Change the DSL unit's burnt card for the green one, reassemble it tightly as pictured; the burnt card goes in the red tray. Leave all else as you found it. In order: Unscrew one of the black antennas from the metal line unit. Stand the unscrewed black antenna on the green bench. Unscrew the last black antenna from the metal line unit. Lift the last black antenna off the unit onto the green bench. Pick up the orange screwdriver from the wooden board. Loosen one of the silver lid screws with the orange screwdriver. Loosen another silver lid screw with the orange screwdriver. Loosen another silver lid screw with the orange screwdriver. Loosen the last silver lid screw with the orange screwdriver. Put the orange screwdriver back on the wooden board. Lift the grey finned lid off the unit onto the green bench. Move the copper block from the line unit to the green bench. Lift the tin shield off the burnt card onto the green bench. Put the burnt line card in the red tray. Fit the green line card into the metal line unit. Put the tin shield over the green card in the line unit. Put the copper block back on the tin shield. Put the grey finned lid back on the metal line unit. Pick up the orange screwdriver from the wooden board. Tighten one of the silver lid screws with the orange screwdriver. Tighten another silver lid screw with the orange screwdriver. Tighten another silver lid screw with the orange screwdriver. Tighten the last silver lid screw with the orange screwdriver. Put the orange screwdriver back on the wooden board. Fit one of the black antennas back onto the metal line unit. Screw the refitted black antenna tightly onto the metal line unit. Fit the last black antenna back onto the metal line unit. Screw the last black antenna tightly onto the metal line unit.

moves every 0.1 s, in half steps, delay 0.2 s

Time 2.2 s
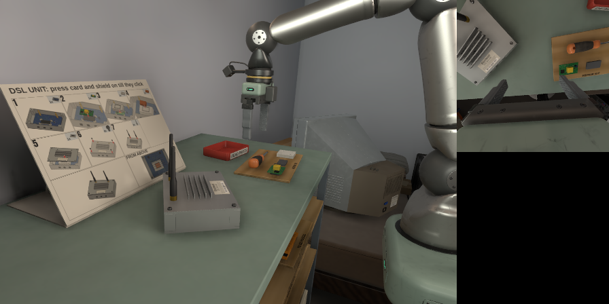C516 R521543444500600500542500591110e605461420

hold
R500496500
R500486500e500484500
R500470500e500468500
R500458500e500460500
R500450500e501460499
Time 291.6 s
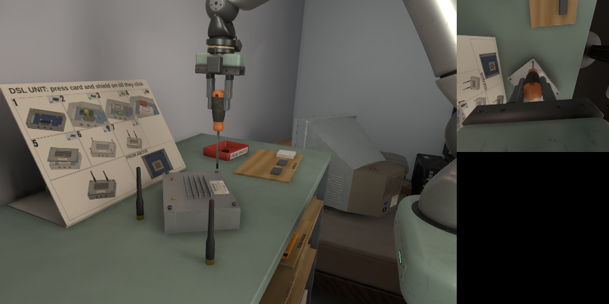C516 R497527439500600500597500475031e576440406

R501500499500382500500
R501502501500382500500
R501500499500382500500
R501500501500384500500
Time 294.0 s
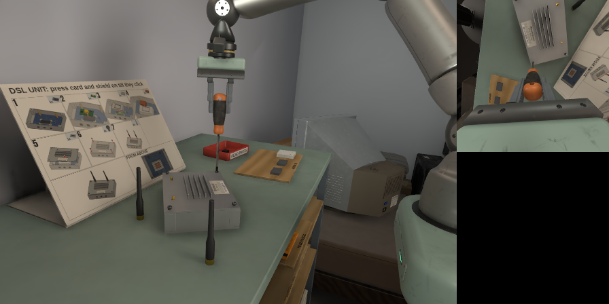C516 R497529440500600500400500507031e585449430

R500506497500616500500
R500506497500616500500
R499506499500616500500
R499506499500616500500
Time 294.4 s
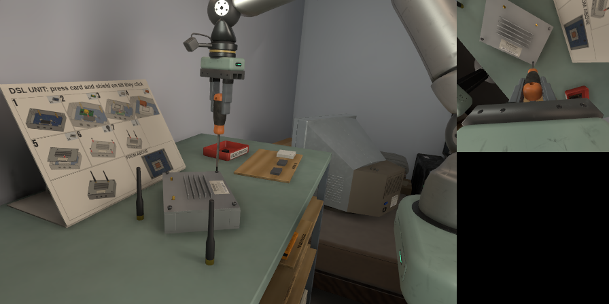C516 R497529439499600500441500581031e583445422

R499506499500616500500
R499506499500614500500e489494480
R499506499500614500500
R499506501500616500500
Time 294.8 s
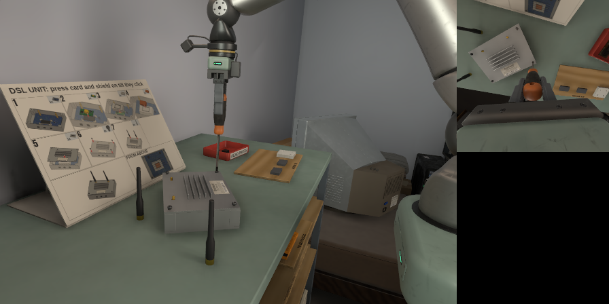C516 R497529439500600500524500597031e580442415

R497506500500616500500
R499506501500616500500
R499506501500616500500
R499506501500618500500
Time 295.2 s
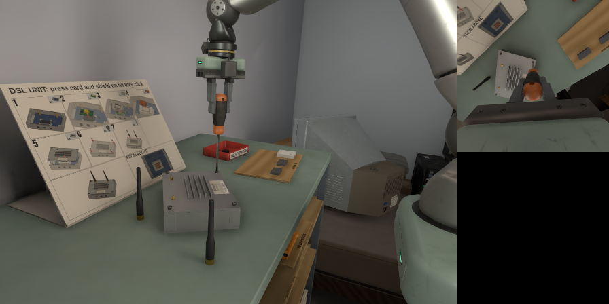C516 R497529439500600500590500545031e578441410

R499506501501618499500e491500487
R499506501501618499500
R500506503500612500500
R501506501500588500500
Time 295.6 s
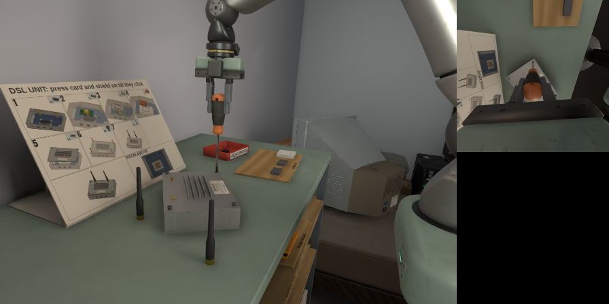C516 R496529439500600500596500471031e575440406

R500500500500492500500
hold
hold
hold
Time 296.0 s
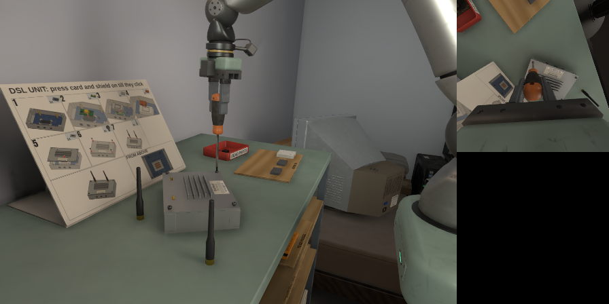C516 R496529439500600500567500426031e574440404

hold
R500494500500492500500
R500488500500488500500
R500488500500492500500
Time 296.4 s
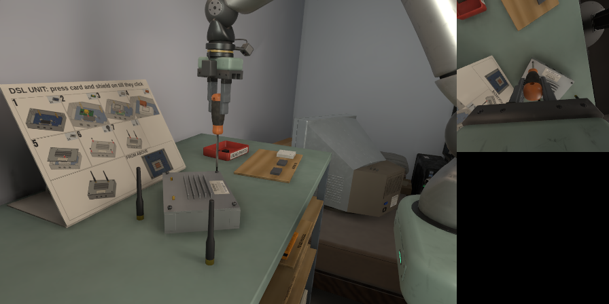C516 R496529439500600500572500430031e574440404

hold
hold
R501492499501496499500
hold
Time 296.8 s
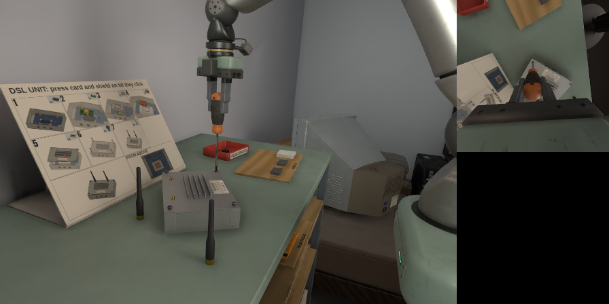C516 R496528439499600500574500433031e575440404

hold
R503498500
R503502500499500499500
R503496500499512499500
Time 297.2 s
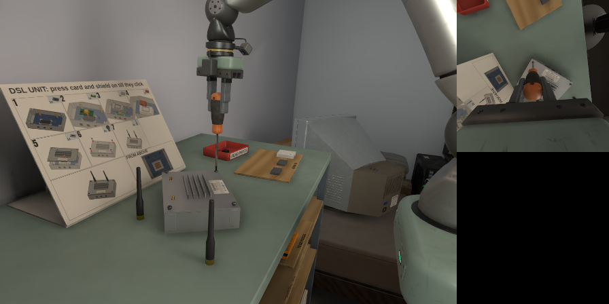C516 R496528439499600500575501434031e575440404

R500490500500524497500
R501490499500518497500
R500498500
hold
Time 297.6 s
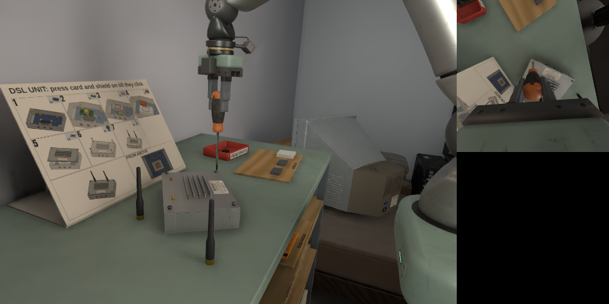C516 R496527439500600500567500426031e574440404

hold
R499480496500484500500
R496460490500462500500
R494464479500430500500
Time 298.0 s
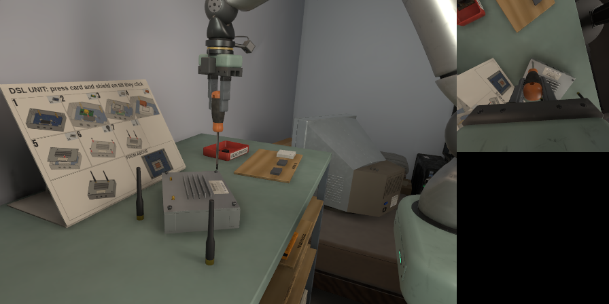C516 R496527439500600500567500425031e574440404

R490484468500404500500
R486494461500392500500e505500509
R485498457500390500500
R485500457499390499500
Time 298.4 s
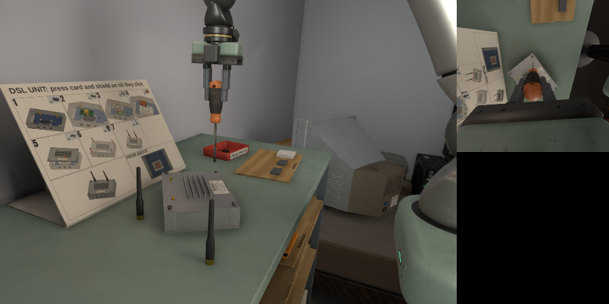C516 R494521433500600500597500477031e576439403

R485500457499390499500
R485500457499390501500
R486500458499390501500
R486500458500390500500e497508514
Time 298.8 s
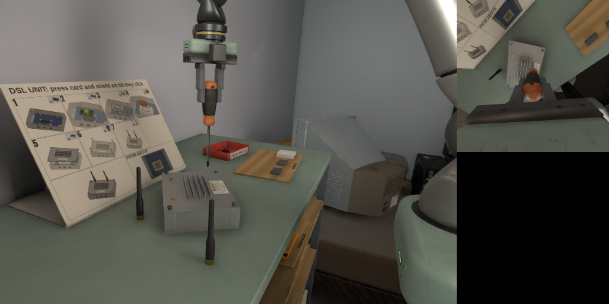C516 R491521424500600500582500557031e576439404

R483500458500390500500e495510518
R485500460500390500500e492510518
R483500458500390500500e491510517
R483500458500390500500e488512516
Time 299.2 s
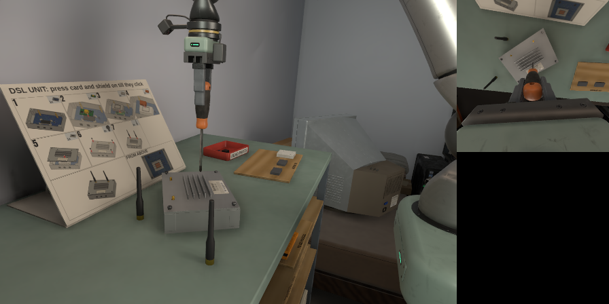C516 R488521416500600500522500598031e576441407

R483498458500390500500e487514518
R483500458500390500500e485516519
R483500458500390500500e484518521
R483500458500390500500e479522522
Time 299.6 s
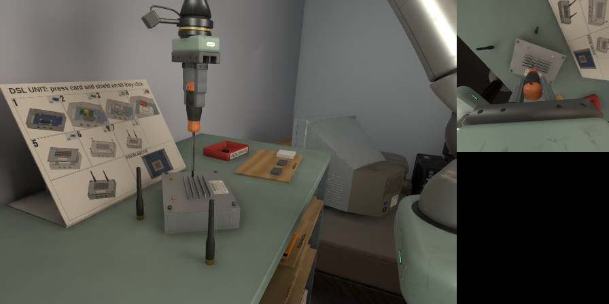C516 R484521405500600500433500575031e573443411

R482500460499390501500
R482500460499390501500
R482500457500390500500
R482500457500390500500
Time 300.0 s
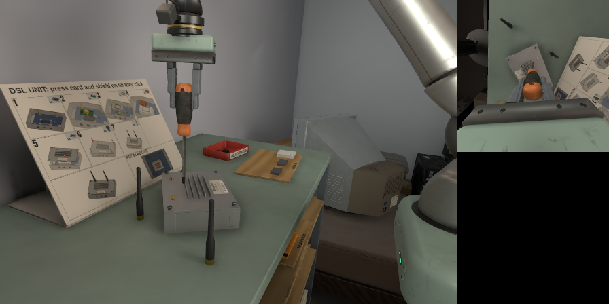C516 R480521396500600500400500499031e568448415

R482502460500392500500e467536520
R486510467500398500500
R490520474500410500500
R494520484499444501500
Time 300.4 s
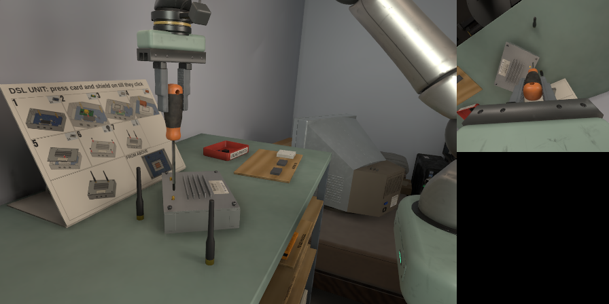C516 R477521387500600500433500426031e562455419

R497516494499476501500
R500510500
hold
hold
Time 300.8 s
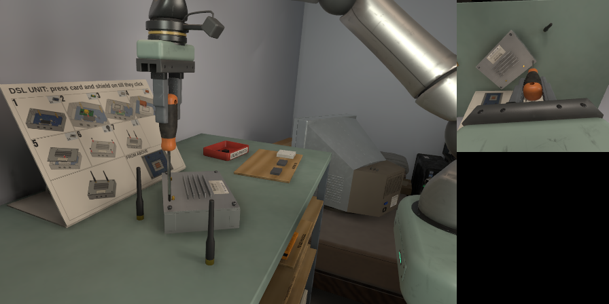C516 R475525384500600500463500407031e558460422

hold
R500512500501500499500
R500524500501508499500
R501518499500548500500
R503508500500592500500e506478480
